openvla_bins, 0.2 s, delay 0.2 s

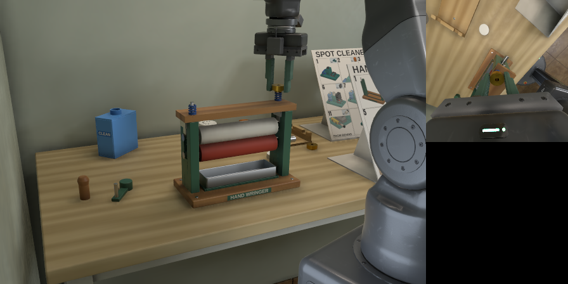R 153 -130 973, 0 95 32, 88 15 -45, 31. Base. Camera 1230, 0 -95 -32

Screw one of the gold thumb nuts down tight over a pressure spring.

128 128 129 128 210 155 2 128 128 128
